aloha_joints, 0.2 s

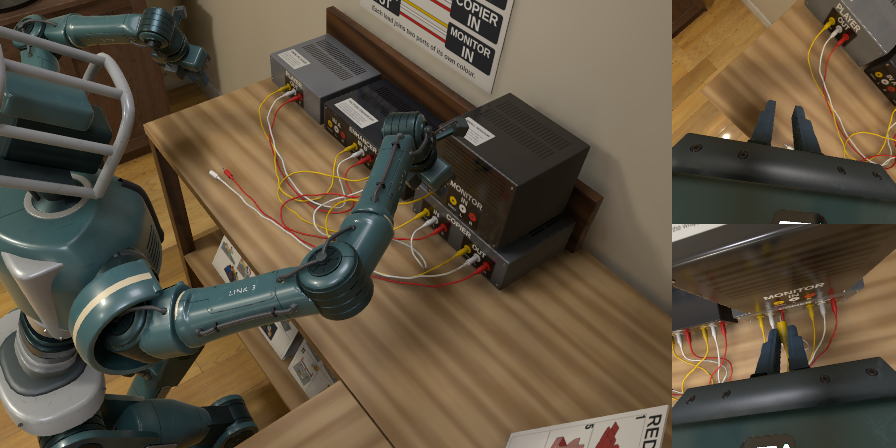R joints 118 35 -107 75 94 -71 39, 638 -222 202, 49 1 -87, 2 -100 -1, 11. L joints 133 71 -106 123 -96 100 -99, 415 355 204, 42 28 -86, 57 -82 0, 23. Torso joints 256. Base. Camera 1 -793 993, 39 55 -73, 83 -56 2
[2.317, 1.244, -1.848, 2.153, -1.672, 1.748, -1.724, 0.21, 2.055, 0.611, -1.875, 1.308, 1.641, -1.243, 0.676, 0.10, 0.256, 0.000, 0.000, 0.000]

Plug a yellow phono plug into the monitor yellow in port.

[2.317, 1.245, -1.848, 2.153, -1.672, 1.747, -1.724, 0.21, 2.056, 0.606, -1.875, 1.303, 1.641, -1.248, 0.686, 0.00, 0.256, 0.000, 0.000, 0.000]
